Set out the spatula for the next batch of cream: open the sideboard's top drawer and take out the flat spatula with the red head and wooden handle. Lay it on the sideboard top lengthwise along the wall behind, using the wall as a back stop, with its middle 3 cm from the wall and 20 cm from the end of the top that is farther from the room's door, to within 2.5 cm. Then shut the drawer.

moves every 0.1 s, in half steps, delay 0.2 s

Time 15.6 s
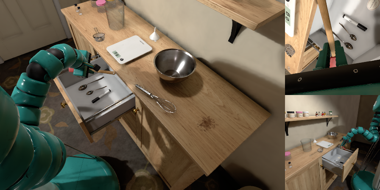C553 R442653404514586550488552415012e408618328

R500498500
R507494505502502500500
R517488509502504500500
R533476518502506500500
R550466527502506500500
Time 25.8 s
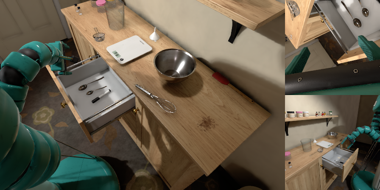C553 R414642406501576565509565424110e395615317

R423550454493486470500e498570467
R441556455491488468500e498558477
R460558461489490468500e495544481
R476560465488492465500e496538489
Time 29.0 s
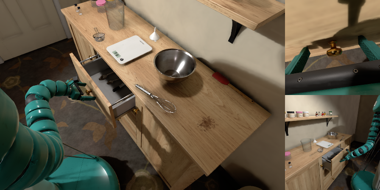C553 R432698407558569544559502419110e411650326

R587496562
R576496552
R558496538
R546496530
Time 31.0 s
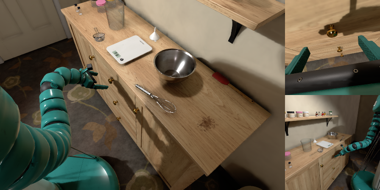C553 R446688417558568545560502420110e419646334

hold
hold
R498500500
hold
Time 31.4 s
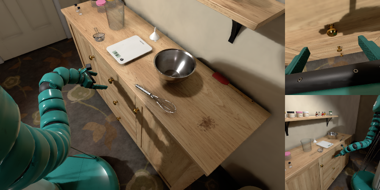C553 R445688417558568545559502420110e419646334

hold
hold
hold
hold
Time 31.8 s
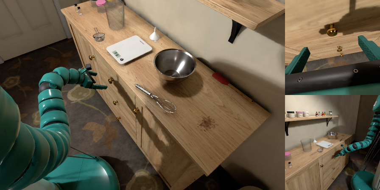C553 R445688417558568545559502420110e419646334

hold
hold
hold
hold
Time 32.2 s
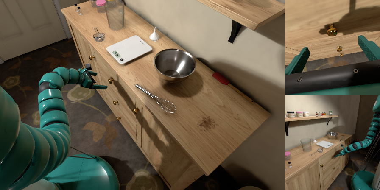C553 R445688417558568545559502420110e419646334

done
